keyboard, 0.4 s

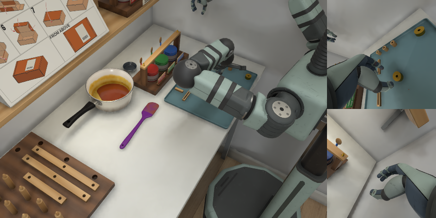R 191 763 1282, 2 100 1, -75 1 66, 34, tips 12 16 105, 20 62 106, 6 62 105, -8 34 55. L 271 906 996, 0 100 -1, -2 -1 -100, 26, tips 13 -13 104, 13 -65 105, 5 -37 63, -8 -34 56. Base. Camera 971, 3 76 65, 100 -3 0

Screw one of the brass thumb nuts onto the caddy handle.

R> x1 L> a6 r1 s5
